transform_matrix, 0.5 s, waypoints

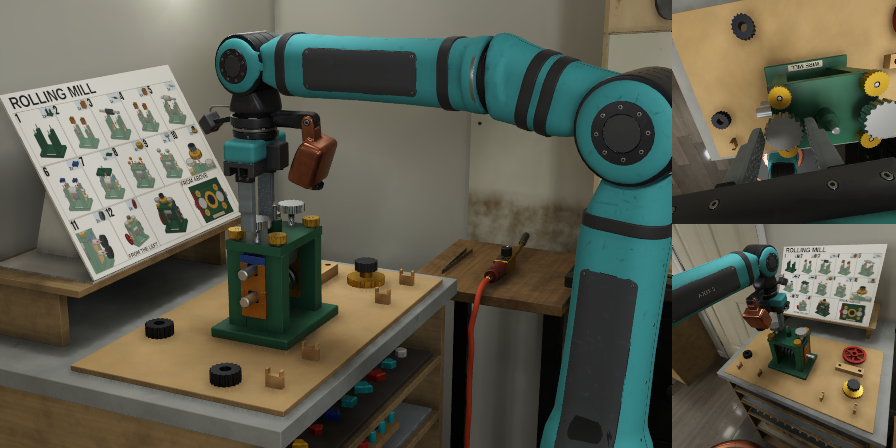R 535 -131 192, 0 0 -100, -3 -100 0, 47. Camera -54 1171 576, 33 -91 -27, -94 -34 0
matrix: 1.000 -0.030 0.001 0.535 -0.030 -1.000 -0.003 -0.131 0.001 0.003 -1.000 0.192; gripper: 0.047

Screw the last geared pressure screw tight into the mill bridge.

matrix: 0.631 0.776 0.000 0.536 0.776 -0.631 0.000 -0.131 0.000 0.000 -1.000 0.192
